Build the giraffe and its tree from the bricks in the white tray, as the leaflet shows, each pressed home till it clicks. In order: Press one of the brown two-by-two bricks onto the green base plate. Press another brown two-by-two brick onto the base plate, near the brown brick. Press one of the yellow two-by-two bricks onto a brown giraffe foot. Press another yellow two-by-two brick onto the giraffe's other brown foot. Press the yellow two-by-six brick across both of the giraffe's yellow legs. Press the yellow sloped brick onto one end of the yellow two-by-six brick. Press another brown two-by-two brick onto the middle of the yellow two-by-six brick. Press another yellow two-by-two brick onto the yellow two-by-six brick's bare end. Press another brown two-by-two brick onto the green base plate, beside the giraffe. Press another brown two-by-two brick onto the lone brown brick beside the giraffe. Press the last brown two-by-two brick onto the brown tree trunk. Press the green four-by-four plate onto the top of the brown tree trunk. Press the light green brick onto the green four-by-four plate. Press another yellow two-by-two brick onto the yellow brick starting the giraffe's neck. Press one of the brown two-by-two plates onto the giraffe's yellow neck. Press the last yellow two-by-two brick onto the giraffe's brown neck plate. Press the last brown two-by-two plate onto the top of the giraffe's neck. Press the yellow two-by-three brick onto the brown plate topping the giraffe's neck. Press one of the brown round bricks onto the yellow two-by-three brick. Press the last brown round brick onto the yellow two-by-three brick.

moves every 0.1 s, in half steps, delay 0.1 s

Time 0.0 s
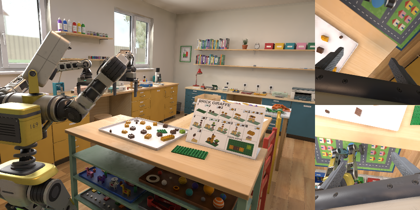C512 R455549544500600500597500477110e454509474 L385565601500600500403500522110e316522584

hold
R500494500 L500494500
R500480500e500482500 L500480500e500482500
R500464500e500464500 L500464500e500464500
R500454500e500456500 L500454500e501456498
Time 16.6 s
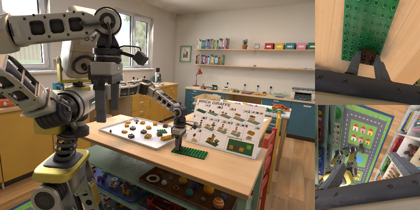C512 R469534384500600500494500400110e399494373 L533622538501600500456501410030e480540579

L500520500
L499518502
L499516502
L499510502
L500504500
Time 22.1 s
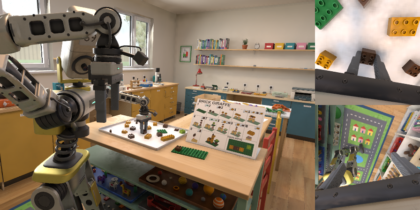C512 R469534384500600500494500400110e399494373 L479624606500600500441500419030e408555609

L504452495
L524444473500498500500
L546446450500496500500
L562464435499496502500
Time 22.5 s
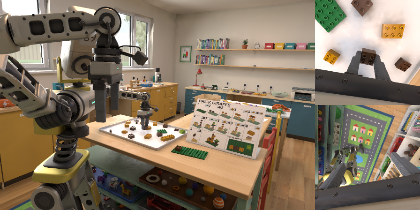C512 R468534384500600500494500400110e399494373 L483614602501600500442501419030e409554609

L567484426499496502500
L568496424500494500500
L570500426501494498500
L571500424500496500500
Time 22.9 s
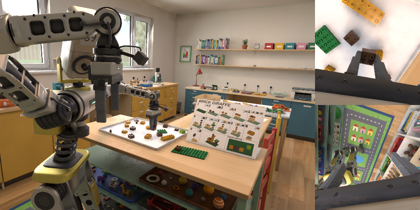C512 R469534384500600500494500400110e399494373 L497610586500600500445500416030e428546610

L571500421498496499500
L570500423498494499500
L568500424498494499500
L571502424500494500500
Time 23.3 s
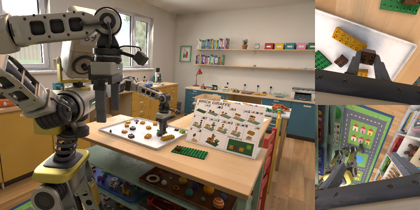C512 R469534384500600500494500400110e399494373 L513610569499600500449500414030e449539604

L571502424e588482441
L570500423500496497500
L570500423500494497500
L570502423500494500500
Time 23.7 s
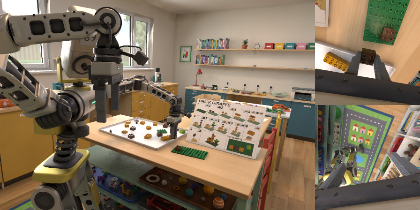C512 R469534384500600500494500400110e399494373 L528611552500600500452500412030e469536591

L570504426500496500500
L566510430500496497500
L557516438500496497500
L539522457
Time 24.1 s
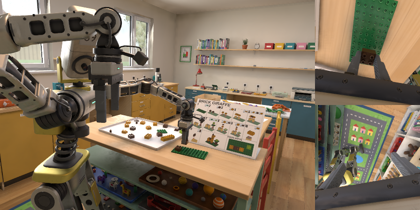C512 R469534384500600500494500400110e399494373 L543612536499600500455500410030e483538574

L521526479500498500500
L509518492
hold
hold
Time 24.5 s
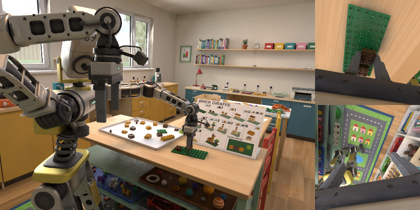C512 R469534384500600500494500400110e399494373 L548617531499600500457500410030e488542566

hold
hold
L500512503
L500524503
L500524500
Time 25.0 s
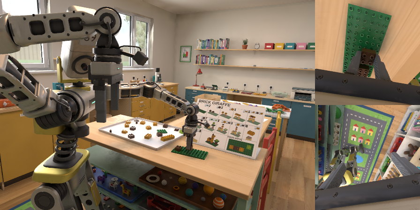C512 R469534384500600500494500400110e399494373 L548618531499600500457500410030e488542566

L500516500501502498500
L500510500
L500510500500500500500
L500512500
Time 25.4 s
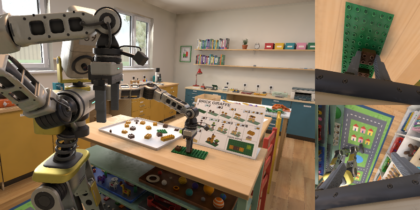C512 R469534384500600500494500400110e399494373 L548622531500600501456501410030e488544565

L500516500
L500520500
L500526500
hold
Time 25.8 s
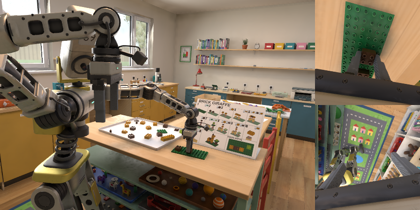C512 R468534384500600500494500400110e399494373 L548622531500600500456500410031e488545565

L499520502
L499508502
L499502502
hold
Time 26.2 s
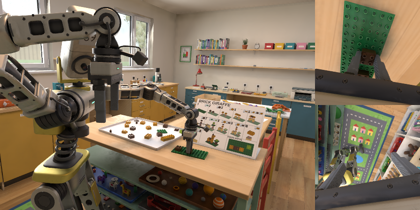C512 R469534384500600500494500400110e399494372 L548623531500600500456500410030e488545565

hold
L500500500500500500514
hold
L500500500
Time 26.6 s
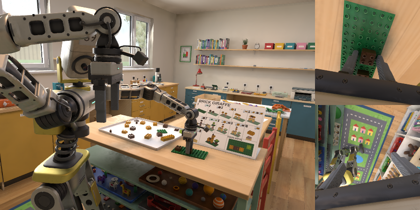C512 R469534384500600500494500400110e399494373 L548623531500600500456500410044e488545565

hold
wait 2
L500474500
L499446504
L490426518500496500500e486454525
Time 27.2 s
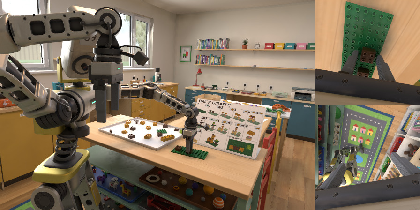C512 R469534384500600500494500400110e399494373 L548619531500600500456500410044e488544565

L476422537500490500500
L461442564500482500500
L449472583500476500500
L443494591500474503500
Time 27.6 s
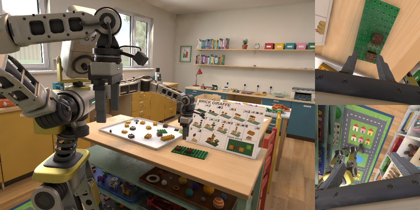C512 R469534384500600500494500400110e399494372 L541605542501600501465501406044e482535575

L443506591500474503500
L444510592500474500500
L444508592500474500500
L441510592499474502500
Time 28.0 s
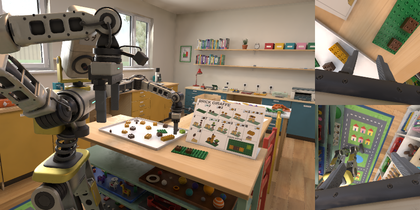C512 R469534384500600500494500400110e399494372 L528606562501600500485500401044e468535592

L443510593500474500500
L443510593502474501500
L443508591500474503503
L444508592500474500500
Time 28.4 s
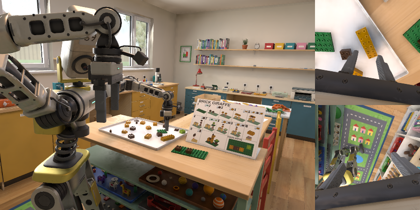C512 R469534384500600500494500400110e399494372 L516609583500600500505500400044e450539603

L444508592500474500500
L443508593500474500500
L443508593500474500500
L441508592502474501500
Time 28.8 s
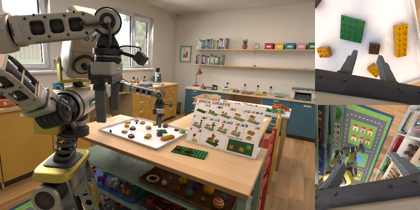C512 R469534384500600500494500400110e399494372 L503610603500600500525500403047e434544609

L443510591502474501500
L448512585500476500500e453524499
L453516576500478500500
L464520556500486500500
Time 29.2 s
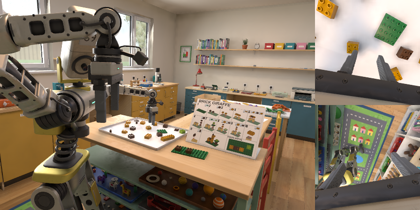C512 R469534384500600500494500400110e399494373 L491613622500600499543499410047e421548610

L479520537502492501500
L491514516
L499504504
L500500500
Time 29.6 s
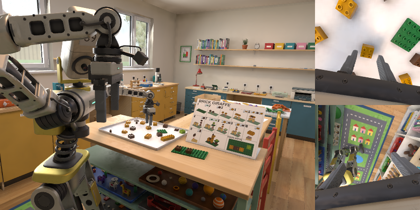C512 R469534384500600500494500400110e399494373 L487616629500600500548500412047e418550610

hold
L500502500
L499512502
L500522503
L500528503
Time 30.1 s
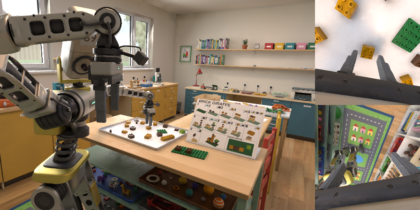C512 R469534384500600500494500400110e399494373 L487618629500600500548500412047e418550610

L502528501
L500522500
L500514500
L500508500
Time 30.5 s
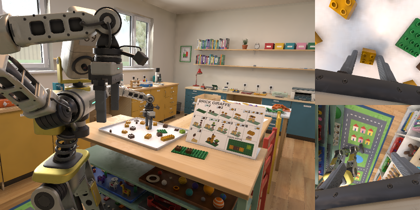C512 R469534384500600500494500400110e399494373 L487623630500600500548500412047e420549610

hold
hold
L500500500500500500460
L500500500500500500460
L500500500500500500460
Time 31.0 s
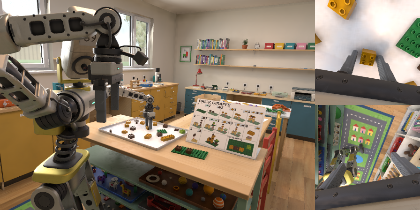C512 R469534384500600500494500400110e399494373 L487624630500600500548500412047e420549610

L500500500500500500490
L500500500500500500490
L500500500500500500490
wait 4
L500474500
L502450494
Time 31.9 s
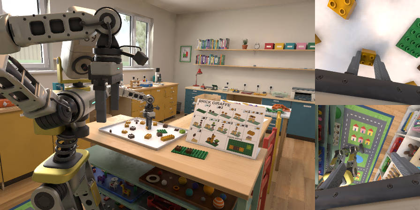C512 R469534384500600500494500400110e399494373 L487623630499600500548500412030e420549610

L515442468500506500500
L531446440500514500500
L541462422500522500500
L545480412500526500500
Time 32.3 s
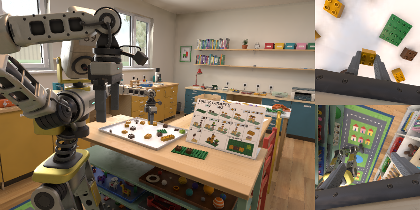C512 R469534384500600500494500400110e399494373 L491611621500600500541500409030e420549610

L546492407499528502500
L547496406499528502500
L547498406500528500500
L549498407498528499500e561478487
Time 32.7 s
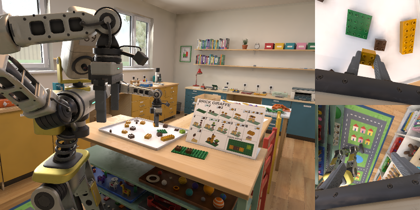C512 R469534384500600500494500400110e399494373 L502609600499600501521501402030e429546610

L549498407498530499500e565474483
L547498406500530500500
L547498409500528500500
L547500409498528499500
